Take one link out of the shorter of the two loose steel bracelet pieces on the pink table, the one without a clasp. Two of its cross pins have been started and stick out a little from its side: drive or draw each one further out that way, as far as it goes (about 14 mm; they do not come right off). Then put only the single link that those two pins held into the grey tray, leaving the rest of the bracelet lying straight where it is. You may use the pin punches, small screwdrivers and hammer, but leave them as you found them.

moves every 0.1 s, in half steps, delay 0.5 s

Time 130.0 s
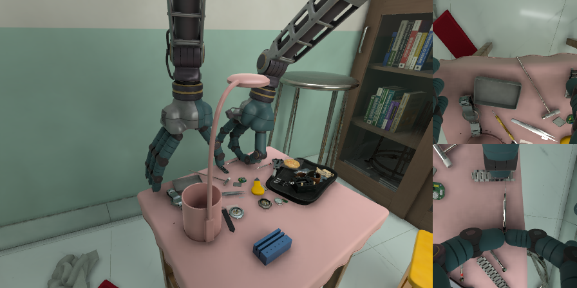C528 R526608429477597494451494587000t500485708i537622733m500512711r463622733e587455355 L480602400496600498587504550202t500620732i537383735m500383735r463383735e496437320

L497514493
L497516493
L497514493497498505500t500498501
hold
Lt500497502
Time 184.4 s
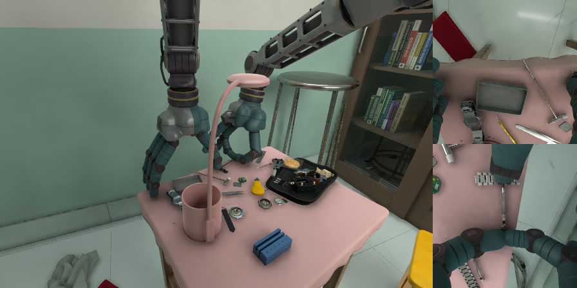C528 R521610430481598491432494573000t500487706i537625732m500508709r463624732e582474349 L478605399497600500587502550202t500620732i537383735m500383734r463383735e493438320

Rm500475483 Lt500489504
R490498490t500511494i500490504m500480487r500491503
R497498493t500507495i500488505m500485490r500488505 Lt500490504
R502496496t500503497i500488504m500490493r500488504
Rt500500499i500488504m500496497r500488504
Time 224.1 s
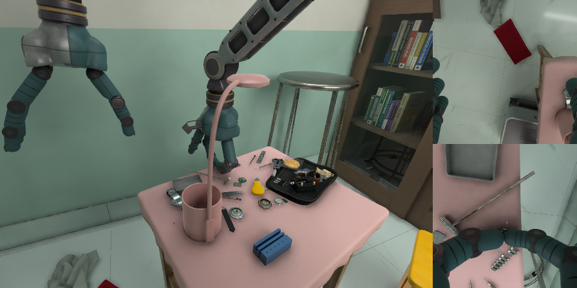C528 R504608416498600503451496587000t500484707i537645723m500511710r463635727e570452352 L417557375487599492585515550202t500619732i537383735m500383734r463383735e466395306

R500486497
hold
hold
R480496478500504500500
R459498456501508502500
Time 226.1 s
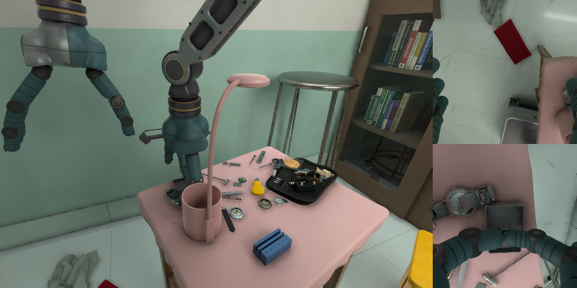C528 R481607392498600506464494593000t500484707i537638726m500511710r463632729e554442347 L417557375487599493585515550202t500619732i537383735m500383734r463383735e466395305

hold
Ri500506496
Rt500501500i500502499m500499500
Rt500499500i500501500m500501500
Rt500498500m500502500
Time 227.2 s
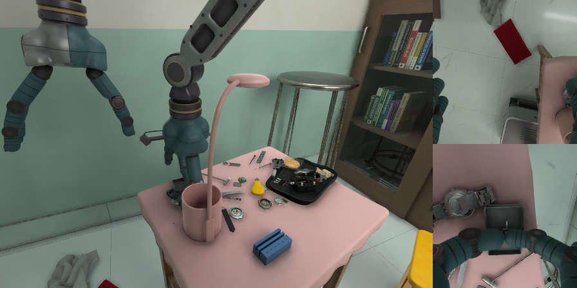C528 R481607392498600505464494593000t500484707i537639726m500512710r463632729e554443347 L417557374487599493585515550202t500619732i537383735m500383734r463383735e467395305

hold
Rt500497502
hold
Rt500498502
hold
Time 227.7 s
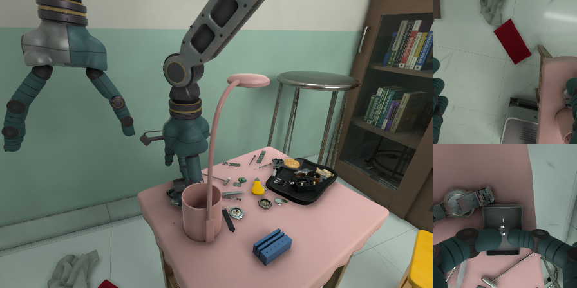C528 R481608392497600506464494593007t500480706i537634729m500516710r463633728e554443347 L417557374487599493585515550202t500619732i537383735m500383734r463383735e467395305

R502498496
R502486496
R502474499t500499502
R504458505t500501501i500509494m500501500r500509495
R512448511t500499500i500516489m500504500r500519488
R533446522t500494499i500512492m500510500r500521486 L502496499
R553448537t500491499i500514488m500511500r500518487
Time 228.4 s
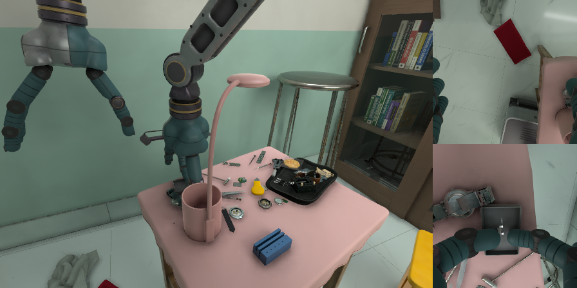C528 R481607392498600505464494593009t500478707i537639727m500516710r463633728e554443347 L417557374487599493585515550202t500619732i537383735m500383734r463383735e467395305

R565452546i500512489r500513490
R566452544t500496500i500511490r500509493e557490521 L506500501
R565452543i500507494e561490518 L526518510
R566454544 L548540518502500499500
R570460536m500501500r500501499 L560552524
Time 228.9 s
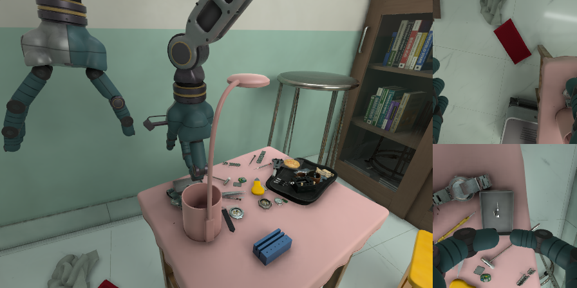C528 R485596396497600507464493593019t500475708i537651718m500522710r463652716e557434349 L417557374487599492585515550202t500619732i537383735m500383734r463383735e467395305

R574464528 L560554524502500499500
R576462524 L560550524
R578464524 L557550521503502497500
R577464523 L559552522
R577466523e555492505 L560552524504500499500
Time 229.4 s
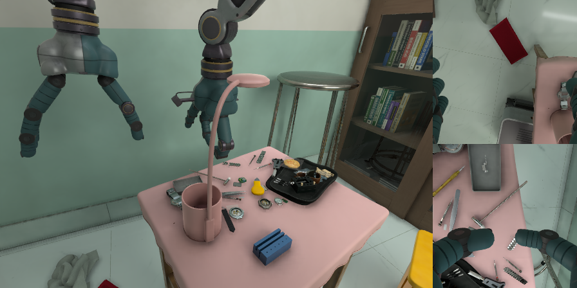C528 R502585408497600506464493593030t500469707i537664706m500528710r463664707e573425353 L423563377488599492585514550202t500619732i537383735m500383734r463383735e468399308

R576464524e557494503 L561552525506500498500
R577464526e555494502 L556550522
R574464522 L542544517503500497500
R569468522 L532538511
R544478513 L525536508
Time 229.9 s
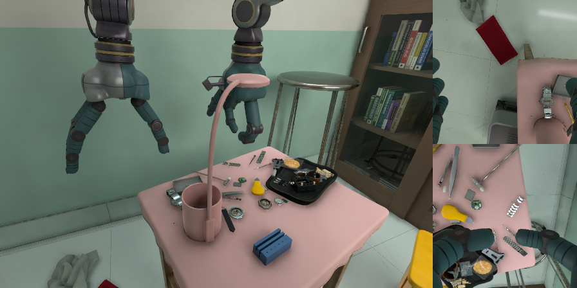C528 R522576414497600507464493593031t500469707i537664706m500529710r463664706e588415355 L439578384490599493586512550202t500619732i537383735m500383734r463383735e476411314

L523534507
L515520503
hold
L499494498
hold
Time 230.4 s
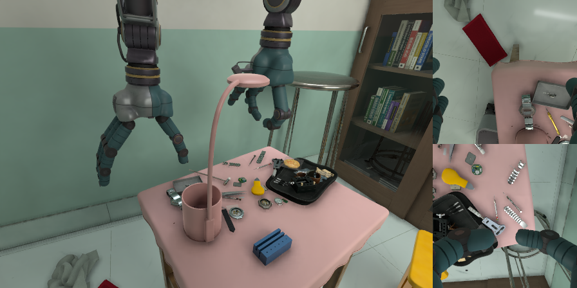C528 R542567421497600506464493593031t500469707i537664706m500529710r463664706e604409354 L451591389491599493586511550202t500619732i537383735m500383734r463383735e482424317

hold
hold
hold
R496496498 L497496497
hold
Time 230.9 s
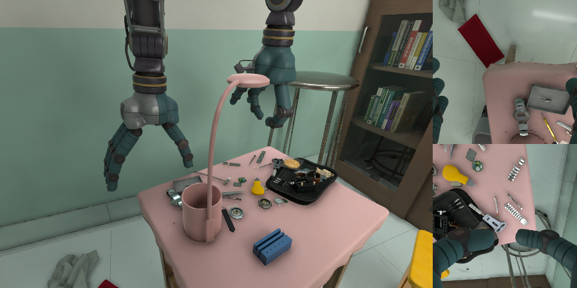C528 R542567421497600506464494593031t500469707i537664706m500529710r463664706e605409354 L454595391491599495586510550202t500619732i537383735m500383734r463383735e484428318

hold
L499496498
hold
L499506498
L497522497
L496530495
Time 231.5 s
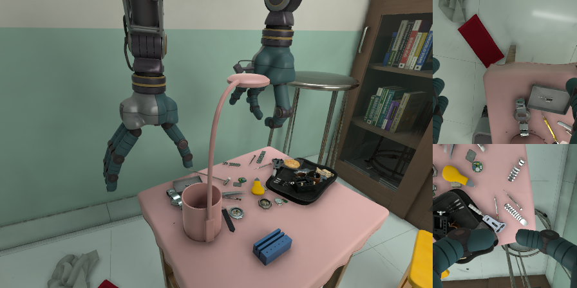C528 R542567421497600506464494593031t500469707i537664706m500529710r463664706e605409354 L453595390491599495586510550202t500619732i537383735m500383734r463383735e484428318

L498522494
L499510498
L500506497
L504506502
L507502512
L511496517
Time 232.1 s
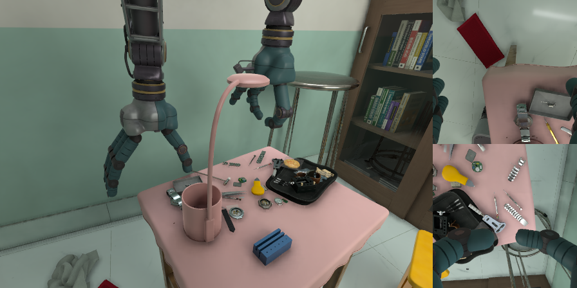C528 R542567421497600506464494593031t500469707i537664706m500529710r463664706e605409354 L453600390491599494586510550202t500619732i537383735m500383734r463383735e483433318

L512496518
L511496517
L510498512
L509498511
L510498510
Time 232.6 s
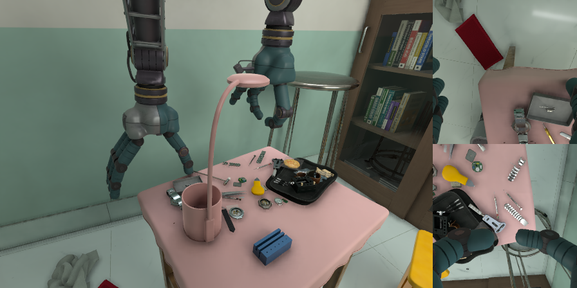C528 R542567421497600506464494593031t500469707i537664706m500529710r463664706e605409354 L454602392491599494586510550202t500619732i537383735m500383734r463383735e484436318

L509496508
L509496508
L506496508
hold
hold
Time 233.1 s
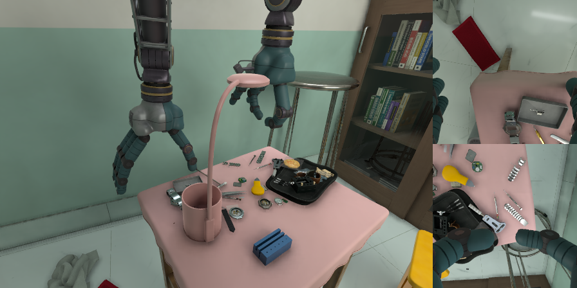C528 R542567421497600506464494593031t500469707i537664706m500529710r463664706e605409354 L457602396491599495586510550202t500619732i537383735m500383734r463383735e486441319

hold
hold
hold
hold
L502496499
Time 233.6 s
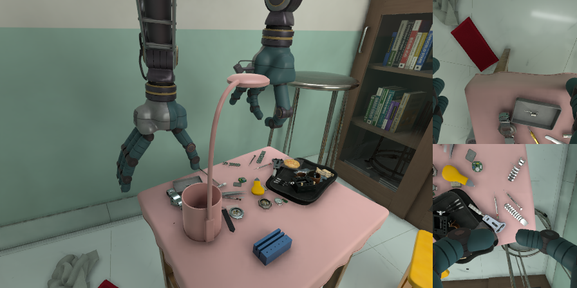C528 R542567421497600506464494593031t500469707i537664706m500529710r463664706e605409354 L459602398491599494586510550202t500619732i537383735m500383734r463383735e487443319

hold
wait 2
L494488492
L487474484
L474448474
L464426468
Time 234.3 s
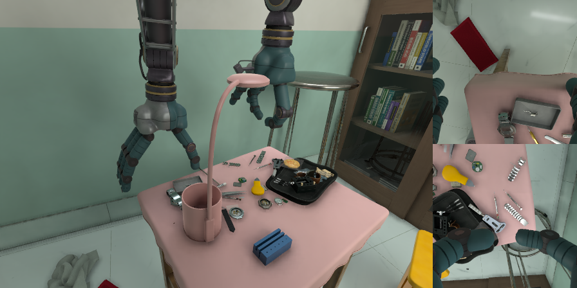C528 R542567421497600506464494593031t500469707i537664706m500529710r463664706e605409354 L459602398491599495586510550202t500619732i537383735m500383734r463383735e487443319

L450420466
L441430465
L436438464
L436438464e454460481
L436436464e458460480
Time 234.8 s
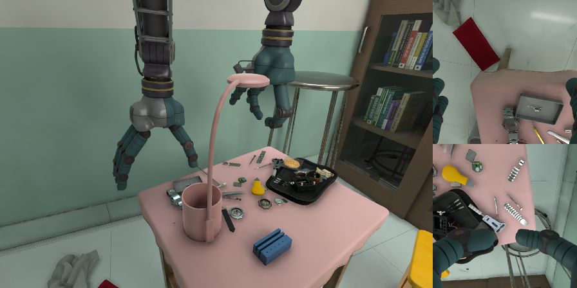C528 R542567421497600505464494593031t500469707i537664706m500529710r463664706e605409354 L456597396491599495586510550202t500619732i537383735m500384734r463383735e486435319

L440440466e462468482
L463460479e476486489
L485484491e492510499
Le501520504
hold
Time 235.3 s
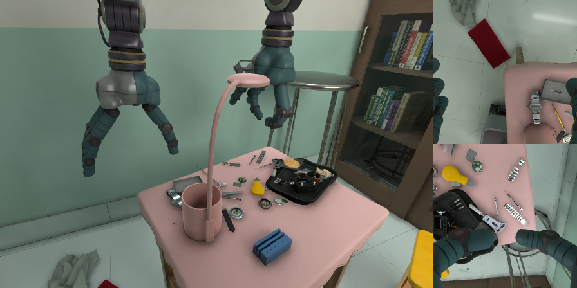C528 R542567421497600505464494593031t500469707i537664706m500529710r463664706e605409354 L441579387491600496586510550202t500619732i537383735m500384734r463383735e477413314

hold
hold
hold
hold
L503498500
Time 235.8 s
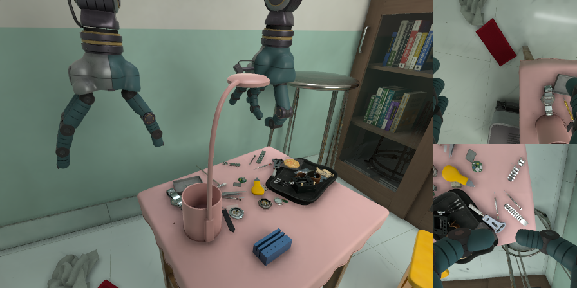C528 R542567421497600506464494593031t500469707i537664706m500529710r463664706e605409354 L433572383492600495586510550202t500619732i537383735m500384734r463383735e471406311

hold
hold
hold
L534516491
L570534485
L590546482
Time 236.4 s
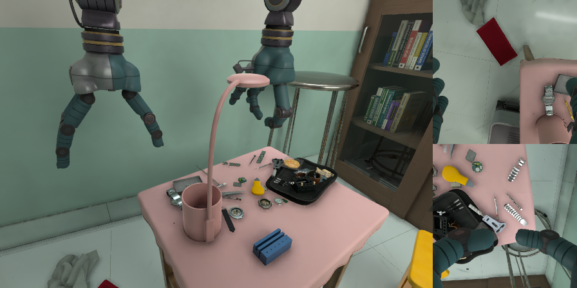C528 R542567421497600506464494593031t500469707i537664706m500529710r463664706e605409354 L433572383491599495586510550202t500619732i537383735m500384734r463383735e472407311

L586542482
L583540482
L583542482
L584542484
L582544481
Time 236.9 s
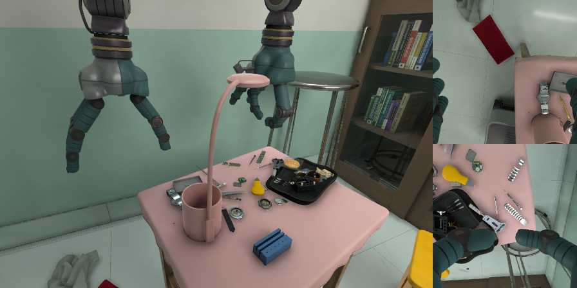C528 R542567421497600506464494593031t500469707i537664706m500529710r463664706e605409354 L440576382492600495586510550202t500619732i537383735m500384734r463383735e475407313

L566546486
L544550488
L521540494
L507528497
L499518498
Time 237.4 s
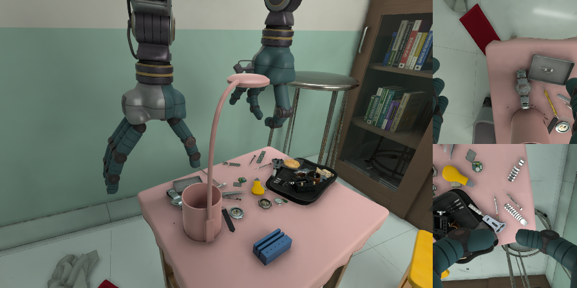C528 R542567421497600506464494593031t500469707i537664706m500529710r463664706e605409354 L463588378491599495586511550202t500619732i537383735m500384734r463383735e490411317

L499516498
L503510503
L508502507
L509496508
L509496508
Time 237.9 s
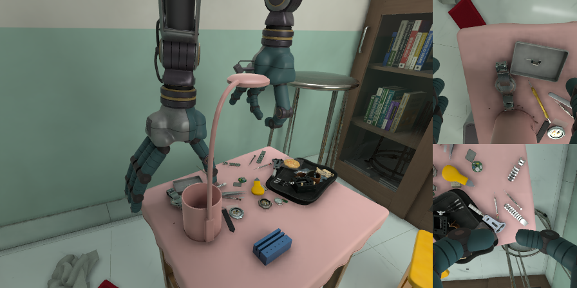C528 R542567421497600506464494593031t500469707i537664706m500529710r463664706e605409354 L473600376490599494586511550202t500619732i537383735m500384734r463383735e497419319

L509496511
L509496511
L510496512
L509496511
L505496506
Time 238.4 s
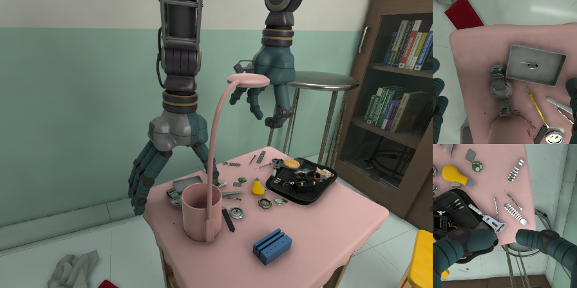C528 R542567421497600506464494593031t500469707i537664706m500529710r463664706e605409354 L475602377491599495586510550202t500619732i537383735m500384734r463383735e497422320

hold
hold
hold
hold
hold
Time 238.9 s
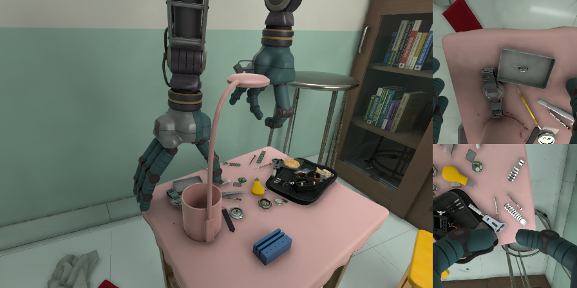C528 R542567421497600506464494593031t500469707i537664706m500529710r463664706e605409354 L477602381491599495586510550202t500619732i537383735m500384734r463383735e499424320

L497496497
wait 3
R519488482 L495484494e490500500
R539480469 L490468490e483478495
R551476462 L474438490
R548476461 L457420494
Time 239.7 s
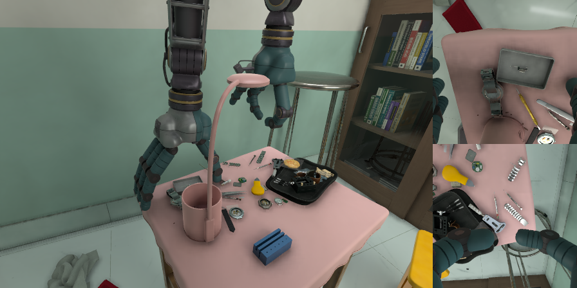C528 R542567421497600506464494593031t500469707i537664706m500529710r463664706e605409354 L477602381491599495586510550202t500619732i537383735m500384734r463383735e499424320

R546480461 L435428496
R545480464 L418448494
R548480464e537482488 L408460491
R548478464 L408460491
R547478462 L410456490
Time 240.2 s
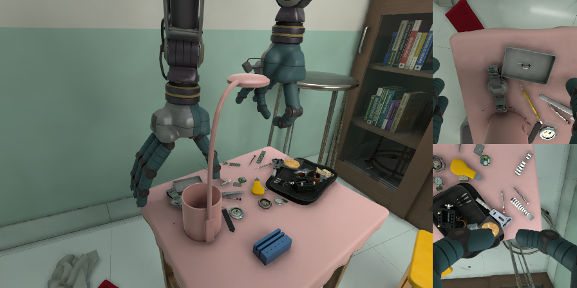C528 R549565417497600507464493593031t500469707i537664706m500529710r463664706e610402352 L475596379491599495586510550202t500619732i537383735m500384734r463383735e497417319

R547478462 L410456490
R545480464 L410458490
R548480464 L411458492
R548480464 L411458492
R548478464 L413458490
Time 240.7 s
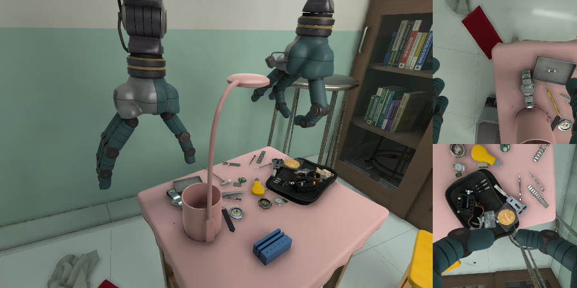C528 R561560407497600507464492593031t500469707i537664706m500529710r463664706e619392347 L455582378491599495586510550202t500619732i537383735m500384734r463383735e484407315

R547480462e535486482 L413458490
R544482465 L418460491
R527488479 L449474494
R509492492 L480488498
L500498500
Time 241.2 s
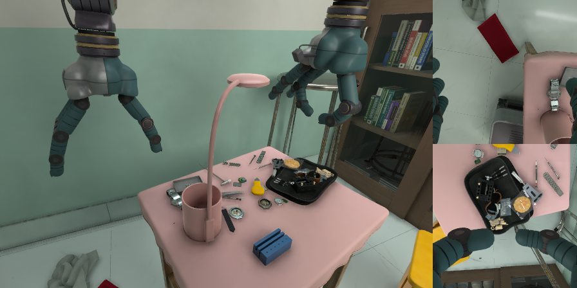C528 R574555398497600507464492593031t500469707i537664706m500529710r463664706e627382341 L431571376492600495586510550202t500619732i537383735m500384734r463383735e470402309

hold
hold
hold
R500496497
R502496499 L503496500
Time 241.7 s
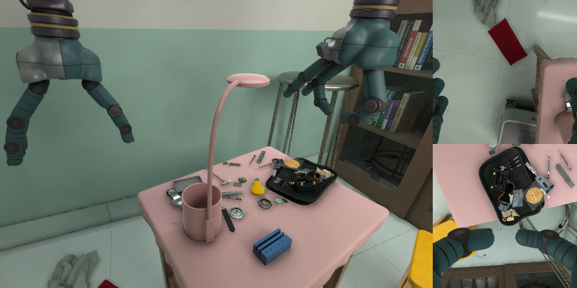C528 R583552391497600507464493593031t500469707i537664706m500529710r463664706e634377336 L415564374492600495586509550202t500619732i537383735m500384734r463383735e461401305

hold
hold
R500496497
hold
hold
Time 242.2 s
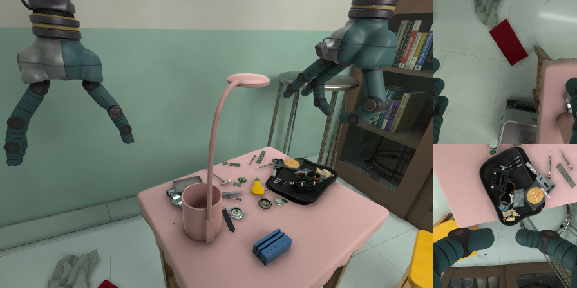C528 R583552392497600506464494593031t500469707i537664706m500529710r463664706e634377337 L415564374491599495586510550202t500619732i537383735m500384734r463383735e461401305

hold
hold
hold
hold
hold
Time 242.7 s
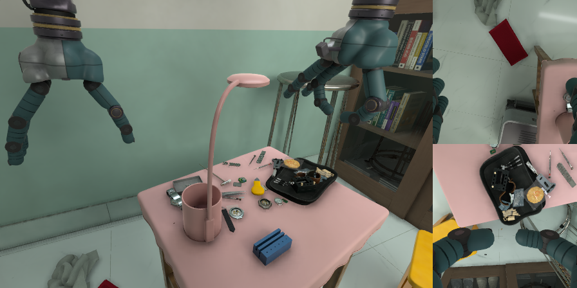C528 R583552392497600506464494593031t500469707i537664706m500529710r463664706e634377337 L415564374491599495586510550202t500619732i537383735m500384734r463383735e462401305

hold
hold
hold
hold
hold
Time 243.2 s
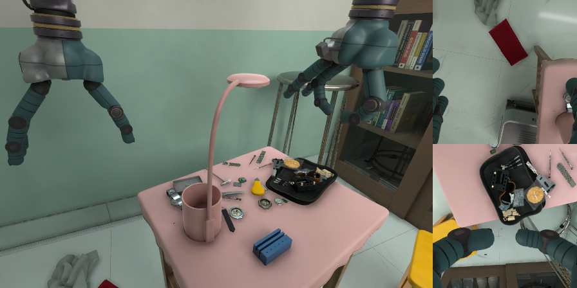C528 R583552392497600506464494593031t500469707i537664706m500529710r463664706e634377337 L415564374491599495586510550202t500619732i537383735m500384734r463383735e462401305

done
